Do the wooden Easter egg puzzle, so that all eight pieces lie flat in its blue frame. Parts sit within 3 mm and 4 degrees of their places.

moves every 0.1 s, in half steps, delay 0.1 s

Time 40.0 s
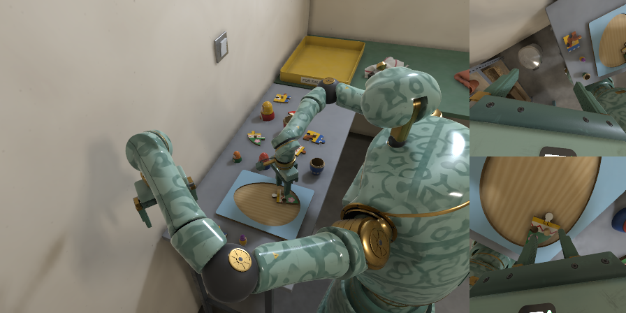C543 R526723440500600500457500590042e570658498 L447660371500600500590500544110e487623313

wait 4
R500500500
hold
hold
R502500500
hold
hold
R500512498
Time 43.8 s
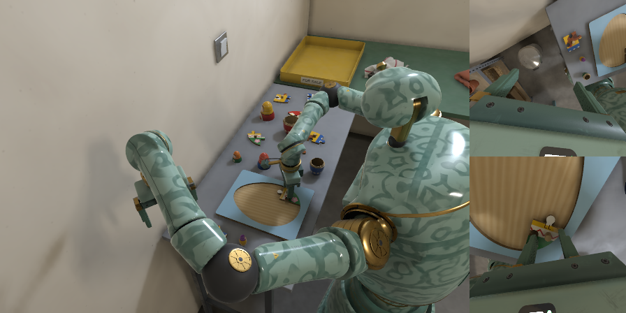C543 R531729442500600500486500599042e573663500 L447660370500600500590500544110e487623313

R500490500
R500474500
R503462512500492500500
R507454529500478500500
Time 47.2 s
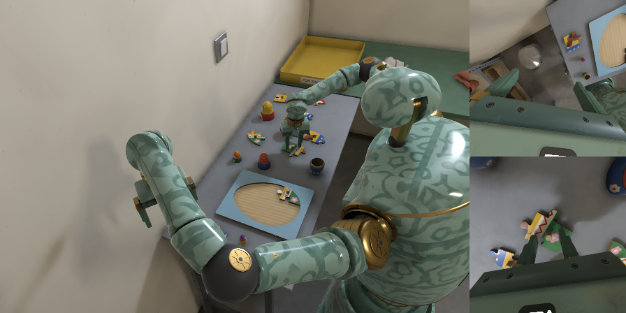C543 R543730504500600500401500489042e611651518 L447660371500600500590500544110e487623313

R500498500500500500462
hold
hold
hold
R501482498
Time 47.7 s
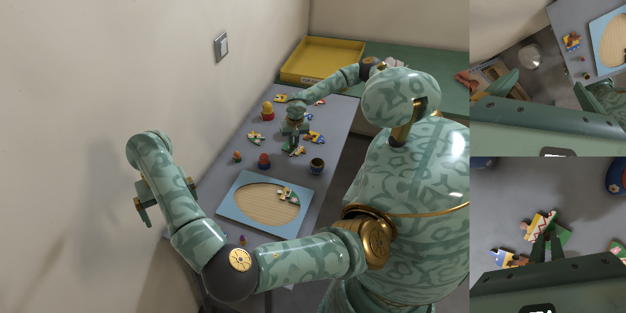C543 R543730504500600500401500489012e610651518 L447660371500600500590500544110e487623313

R501460496500502500500
R497428482500518500500
R494408467500536500500
R487414441500560500500
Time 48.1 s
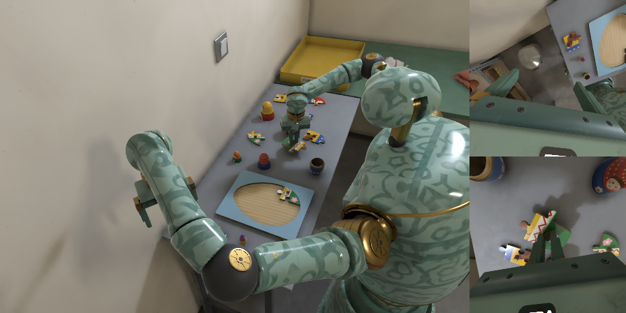C543 R542719501500600500400500498012e611647517 L447660371500600500590500544110e487623313

R485434423498580500500
R483454416498592500500
R484468413498594500500
R484478411498594500500
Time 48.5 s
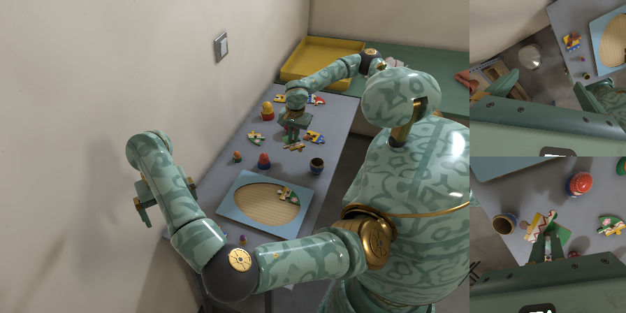C543 R539706486500600500415500553012e606642516 L447660371500600500590500544110e487623313

R482484414499594502500
R483490416499592502500
R485494415498592500500
R484496413498594500500
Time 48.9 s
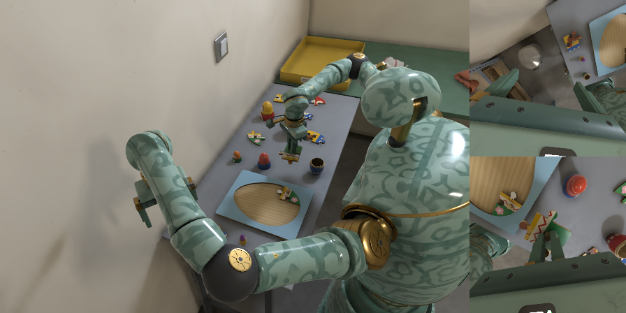C543 R536703468500600500468500595012e595643513 L447660371500600500590500544110e487623313

R484498413498596500500
R485502415498594500500
R485506415498592500500
R484512413500594502500
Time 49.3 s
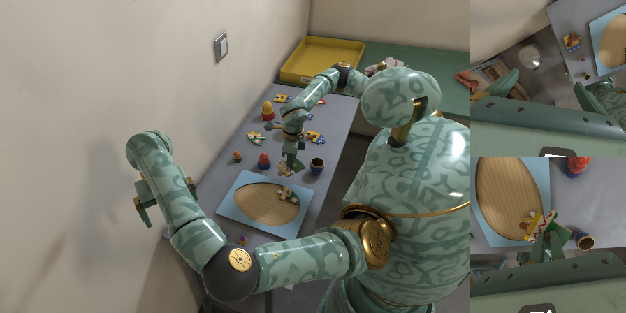C543 R532703449500600500536500593012e581648506 L447660371500600500590500544110e487623313

R484520413500594502500
R485534417498590500500
R485546425498584500500
R491556447500562500500
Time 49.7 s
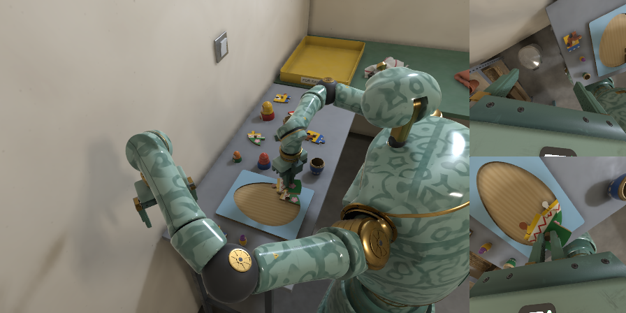C543 R529709431500600500586500551012e568656495 L447660370500600500590500544110e487623313

R495560466500538502500
R498548484499518502500
R501532496
R502516501
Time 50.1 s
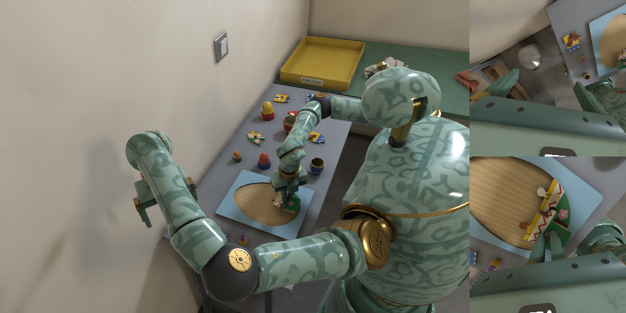C543 R528719425500600500596500528012e563667489 L447660371500600500590500544110e487623313

hold
hold
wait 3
R500506500
R501514498502498500500
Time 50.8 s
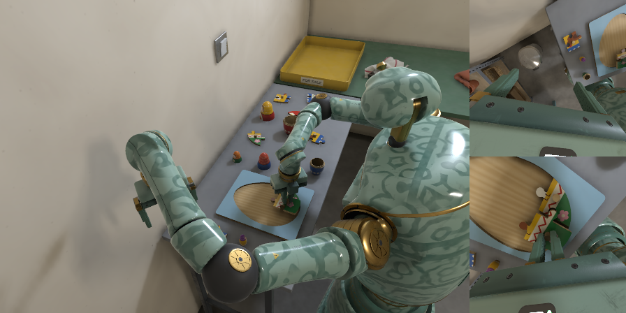C543 R528721425500600500596500528012e564668489 L447660370500600500590500544110e487623313

R501518498
R502516500
R502514500
R500510500
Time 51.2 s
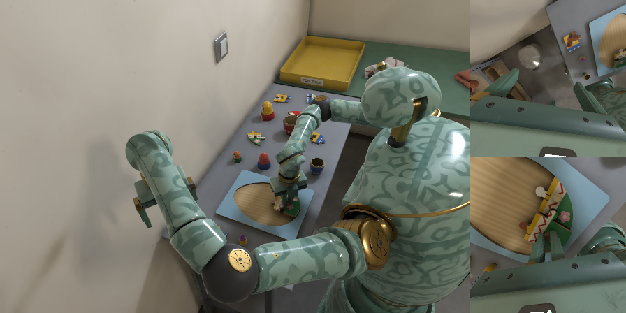C543 R528725425500600501596500529012e563670488 L447660370500600500590500544110e487623313

R500508500
R500510500
R502510500
R502508500
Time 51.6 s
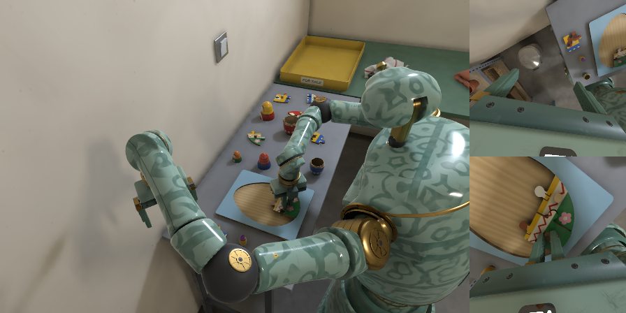C543 R528727425500600500596500529012e564671488 L447660370500600500590500544110e487623313

hold
hold
hold
R502500500500500500530
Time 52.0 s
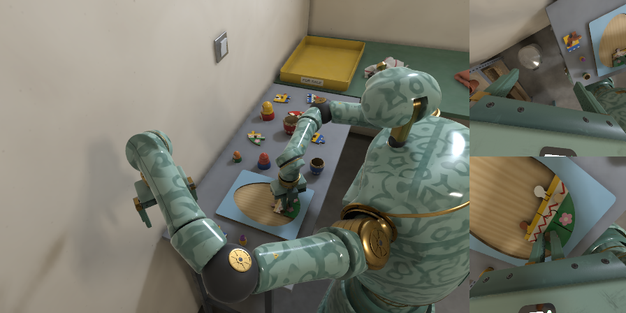C543 R528728425500600500596500529012e564672488 L447660370500600500590500544110e487623313

hold
hold
R500500500
R500490500
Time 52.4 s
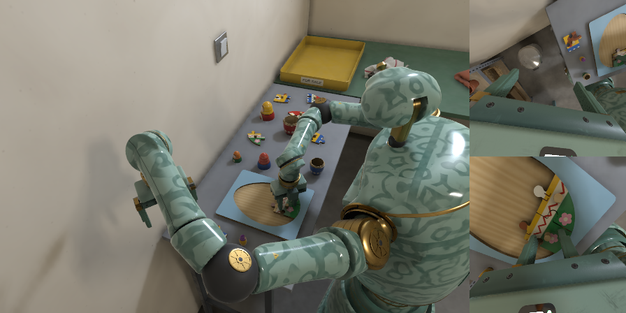C543 R528728425500600500596500529042e564672488 L447660370500600500590500544110e487623313

R500474500
R505450513500502500500
R515428533498506500500
R528426561498512500500
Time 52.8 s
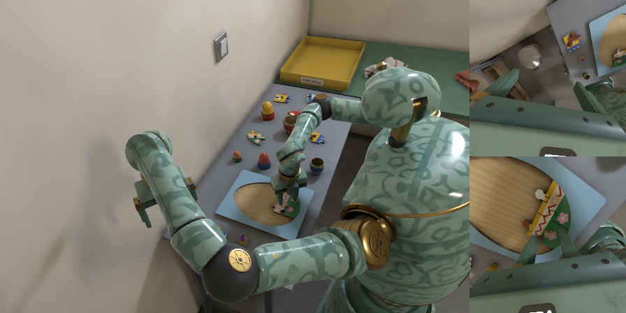C543 R528721427500600500596500528042e564669489 L447660370500600500590500544110e487623313

R542438591500518500500
R549456611500522500500
R551470619500524500500
R553480621501524498500
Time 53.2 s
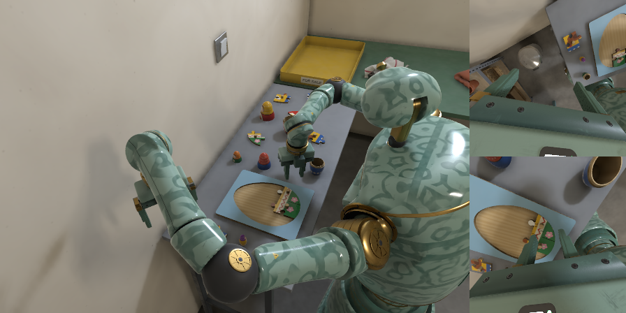C543 R537709447499600500599501515042e577661503 L447660371500600500590500544110e487623313

R555484620501524498500
R555490620500524498500
R554494624500526500500
R554498624502526500500
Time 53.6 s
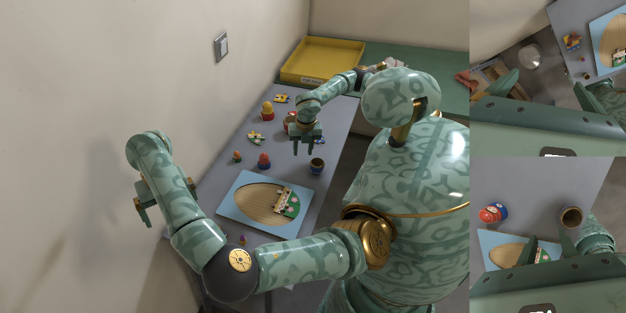C543 R547707472500600499600500497042e602658516 L447660370500600500590500544110e487623313

R553500621502524500500
R554508622502524500500
R554516622502524500500
R553528619501524498500
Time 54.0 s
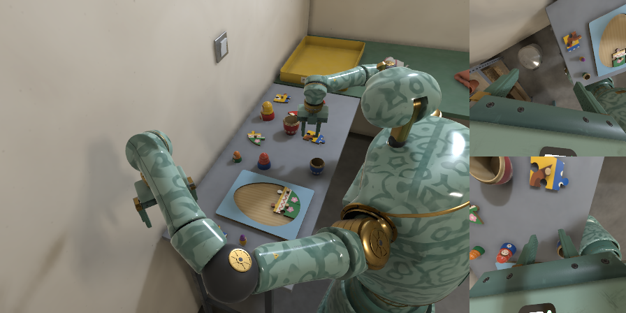C543 R558707498500600499598500479042e626657519 L447660370500600500590500544110e487623313

R549542609501522498500
R541554587502516500500
R527562559502510500500
R514556531502506500500
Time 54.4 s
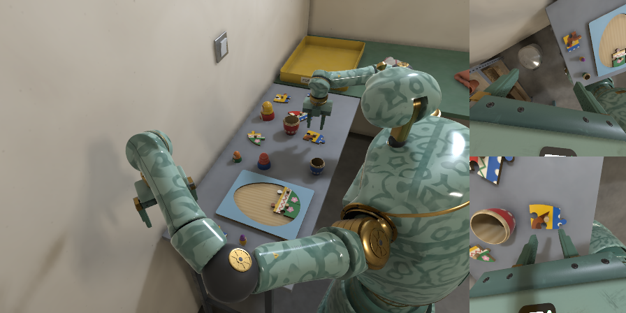C543 R567717518500600499594500466042e639659517 L447660371500600500590500544110e487623313

R507542513
R503524503
hold
hold
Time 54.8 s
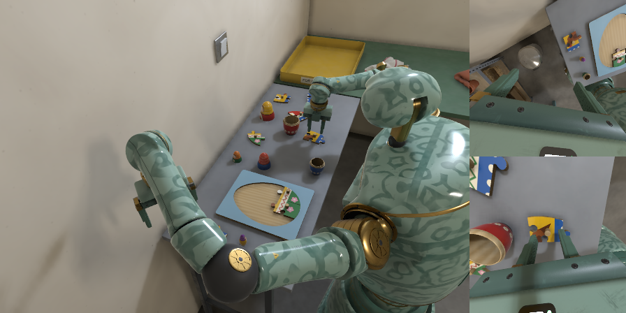C543 R568725521500600500593500464042e640661517 L447660371500600500590500544110e487623313

hold
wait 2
R500512500
R500524498
R500524498
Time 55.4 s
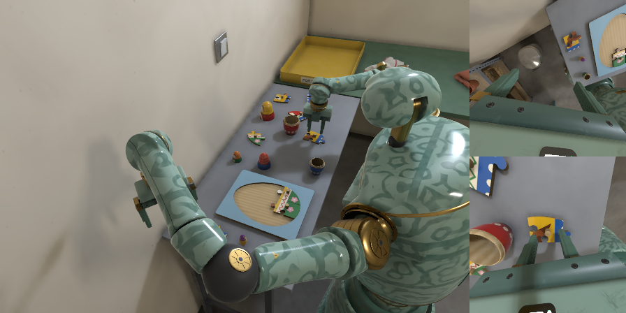C543 R568725521500600500593500464042e640662517 L447660371500600500590500544110e487623313

R500518500
hold
hold
hold
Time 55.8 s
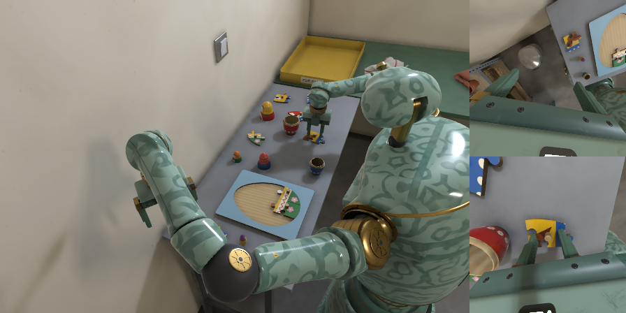C543 R568730521500600500593500464042e640663517 L447660371500600500590500544110e487623313

R500498500500500500460
R500500500500500500460
R500500498500500500472
hold
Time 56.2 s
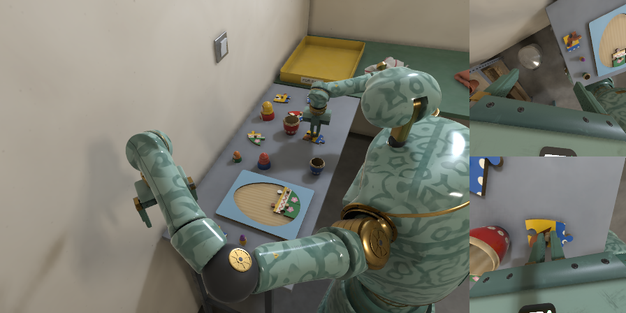C543 R568730521500600500593500464012e640663517 L447660371500600500590500544110e487623313

hold
R502500500
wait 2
R502484500
R500462498
R494430491500492502500
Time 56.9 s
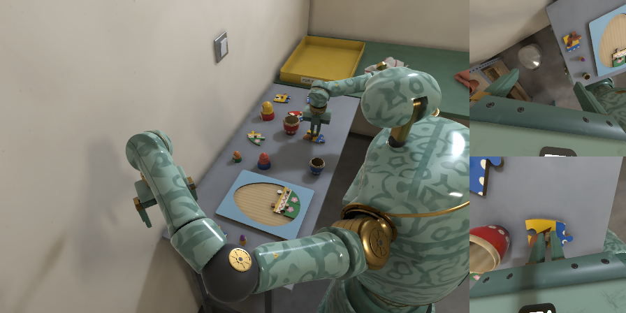C543 R568727521500600500593500464012e640663517 L447660371500600500590500544110e487623313

R488408478500482500500
R473402457500462500500
R457408435500440500500
R446430417500424498500
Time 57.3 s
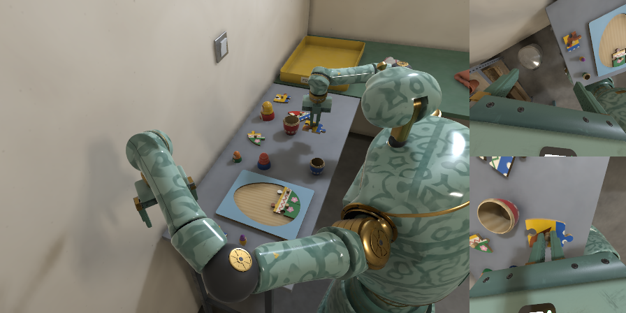C543 R564709514499600500599501484012e638658517 L447660371500600500590500544110e487623313

R439448408500416498500e423470507
R437466405500412500500
R438476402500414500500
R438486402500412500500
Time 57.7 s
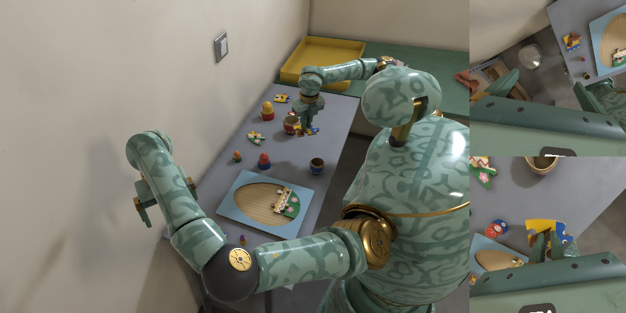C543 R551699495500600501589500545012e622652519 L447660370500600500590500544110e487623313

R437492405500412500500
R436498403498410500500
R438500404498412500500
R438504404500412500500
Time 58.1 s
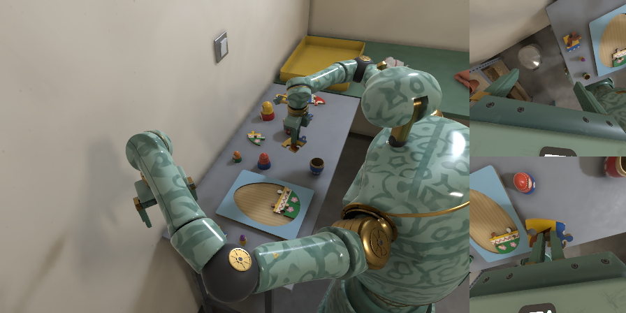C543 R538698475501600500544499590012e601648515 L447660371500600500590500544110e487623313

R436508403500412500500
R436510403498412500500
R437512405499412502500
R437516405499412502500
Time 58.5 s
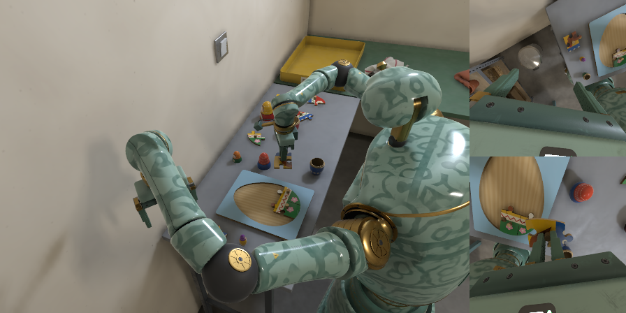C543 R525699454501600500480500598012e580646505 L447660370500600500590500544110e487623313

R437520405500412502500
R437526405500412500500
R439532408500414500500
R444544417499422502500
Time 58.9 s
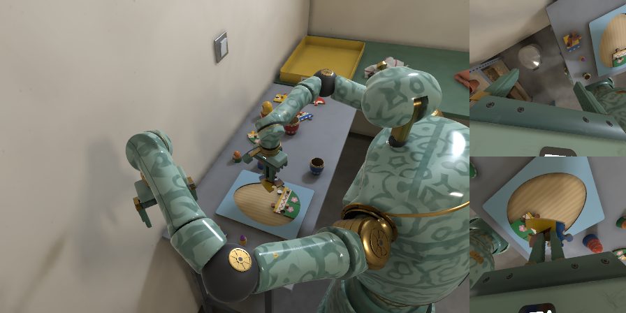C543 R512704434501600501425500566012e563644489 L447660370500600500590500544110e487623313

R451552428499432502500
R466558449499452502500
R478558469500470502500
R488546486
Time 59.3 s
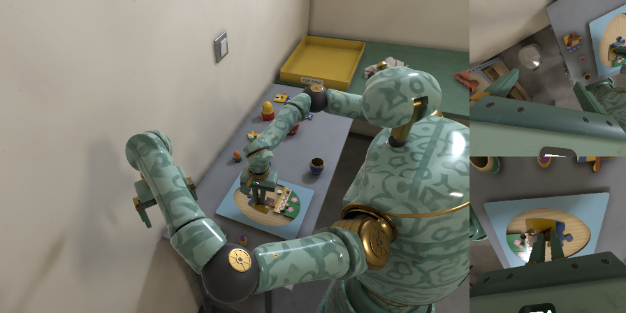C543 R503716420500600501404500527012e553649474 L447660370500600500590500544110e487623313

R497530497498496500500
R500514500498500500500
hold
hold
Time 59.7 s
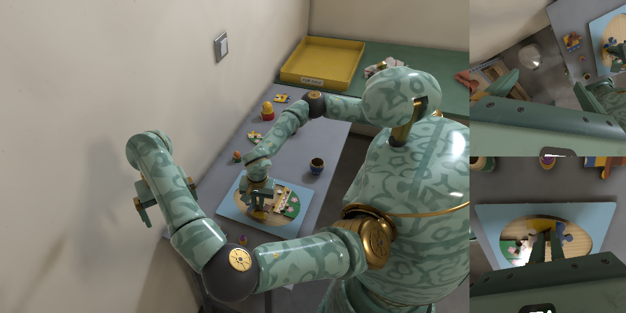C543 R502721419500600500403500524012e552653472 L447660371500600500590500544110e487623313

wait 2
R504506499
R503514497
R503520497500502500500
R501518498
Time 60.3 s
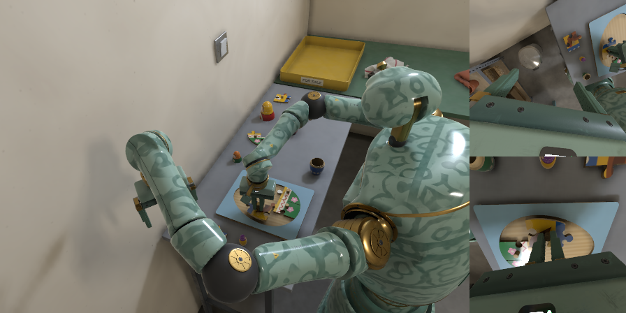C543 R503723419500600500403500524012e552654471 L447660370500600500590500544110e487623313

R502514500
R502510500
R500510500
R500510500
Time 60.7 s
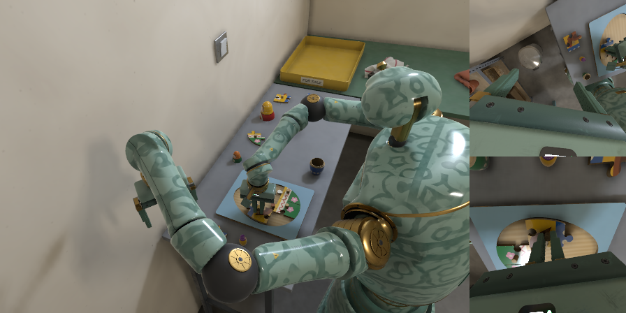C543 R503726419500600500403500525012e552656471 L447660370500600500590500544110e487623313

R502508500
R502506500
R500504500
hold
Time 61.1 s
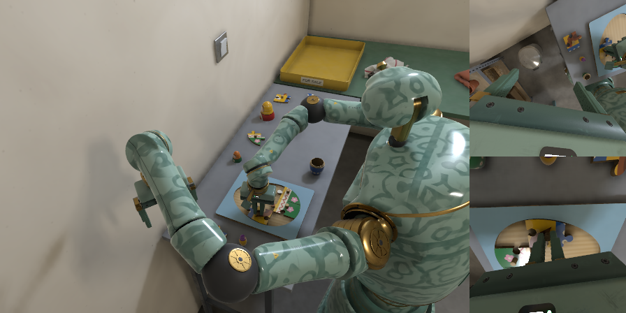C543 R503728419500600500403500525012e551657471 L447660370500600500590500544110e487623313

hold
R500502500500500502530
hold
hold
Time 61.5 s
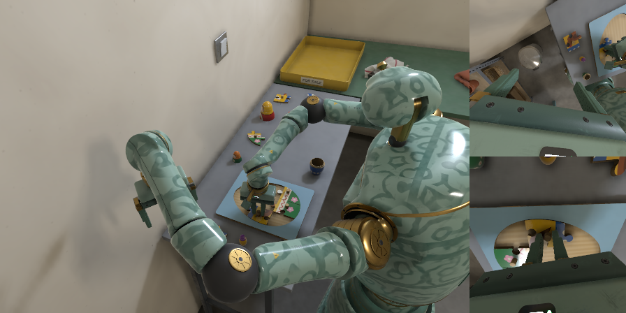C543 R503729419500600500403500525035e551658471 L447660370500600500590500544110e487623313

R502498500
R502494500
R502480500
R503466503
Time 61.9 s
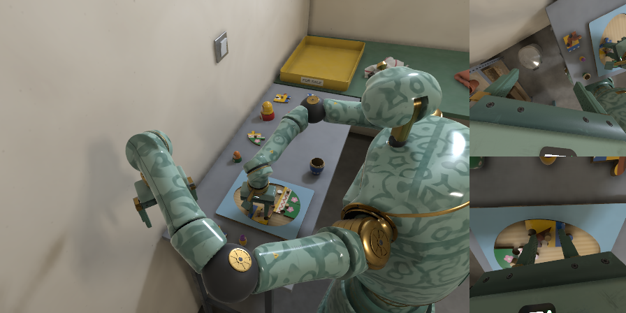C543 R503728419500600500403500525042e552658471 L447660370500600500590500544110e487623313

R516450521e511474528
R532442544
R550446574
R565454595500500498500
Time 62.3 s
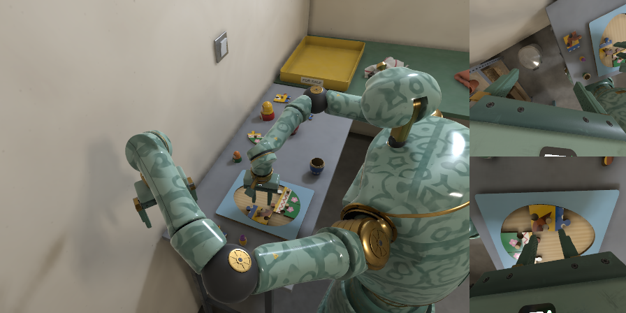C543 R507718425499600500403499525042e554652477 L447660370500600500590500544110e487623313

R574464603
R574470605
R572472605
R569476600
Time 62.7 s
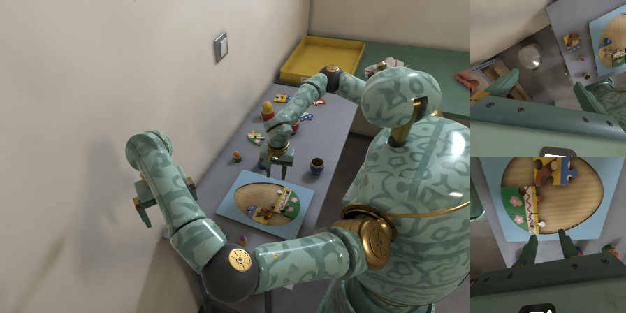C543 R520711445499600500403499525042e570645497 L447660370500600500590500544110e487623313

R561478586
R548482568
R535488547
R521494528
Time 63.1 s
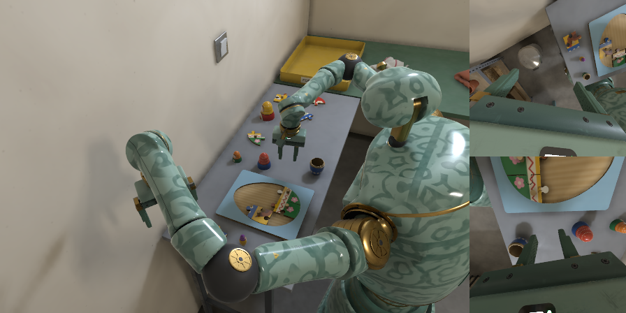C543 R532706463499600500403499525042e588642509 L447660371500600500590500544110e487623313

R509498512
R503498503
hold
hold
B500499501
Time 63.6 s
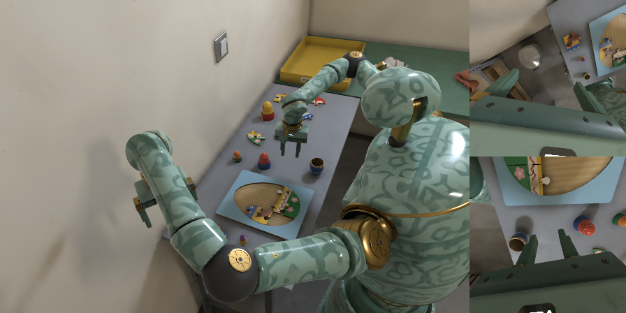C543 R534706466500600500403500525042e592641511 L447660370500600500590500544110e487623313

B503494506
B508485516
B513475527
B517467535
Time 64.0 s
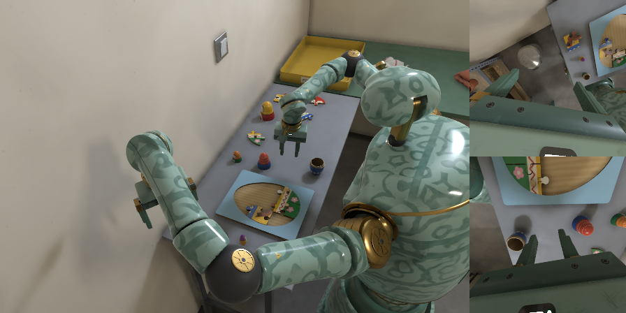C543 R533705467500600500403500523042e589641513 L448660370500600500589500546110e489623313

B519463538
B519463538
B517467535
B513475527
